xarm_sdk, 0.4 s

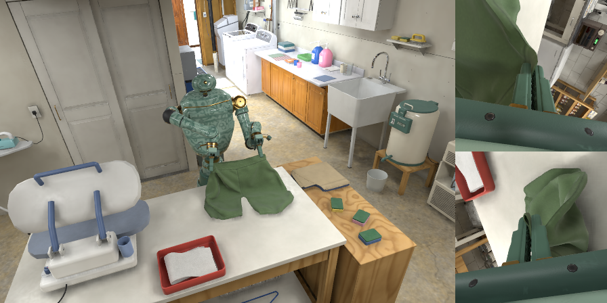R 639 -95 219, 56 -24 -79, -81 -1 -58, 4. L 621 218 229, 86 -10 -50, 50 0 86, 3. Base. Camera 2038 -257 1162, -84 16 -51, 23 97 -8
right.set_servo_cartesian([638.6, -94.7, 218.8, -143.7, -11.4, -97.8])
right.set_gripper_position(28)
left.set_servo_cartesian([620.9, 218.2, 229.4, 120.0, 3.0, 85.2])
left.set_gripper_position(23)
base.move(0.0, 0.0, 0.0)

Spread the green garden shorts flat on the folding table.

right.set_servo_cartesian([603.7, -95.0, 181.3, -145.1, -11.5, -97.8])
right.set_gripper_position(0)
left.set_servo_cartesian([586.2, 217.8, 191.0, 118.0, 2.9, 85.6])
left.set_gripper_position(0)
base.move(-0.1, 0.0, 0.0)
